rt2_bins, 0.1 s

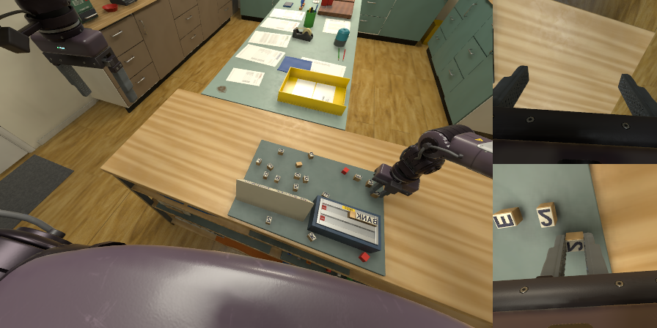R 500 -403 40, 0 0 -100, -38 -93 0, 21. L 433 397 397, 0 0 -100, 0 100 0, 110. Base. Camera 126 13 660, 55 10 -83, 19 -98 0

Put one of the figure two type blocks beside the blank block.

0 125 132 136 128 128 142 228 128 128 128 128 128 128 0 128 128 128
